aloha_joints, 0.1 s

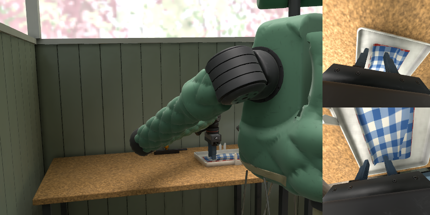R joints 40 81 -62 121 71 -75 -23, 553 -488 43, 0 0 -100, 90 -44 0, 42. L joints 61 2 -81 88 60 -96 -35, 657 -273 42, 0 0 -100, 90 -45 0, 44. Torso joints 730. Base. Camera -473 897 510, 79 -59 -13, -60 -80 -3
[1.063, 0.027, -1.408, 1.529, 1.043, -1.677, -0.603, 0.40, 0.692, 1.409, -1.089, 2.117, 1.244, -1.305, -0.397, 0.38, 0.730, 0.000, 0.000, 0.000]

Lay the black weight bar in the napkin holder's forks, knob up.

[1.089, 0.033, -1.377, 1.561, 1.074, -1.717, -0.592, 0.40, 0.727, 1.415, -1.058, 2.139, 1.284, -1.366, -0.395, 0.40, 0.730, 0.000, 0.000, 0.000]
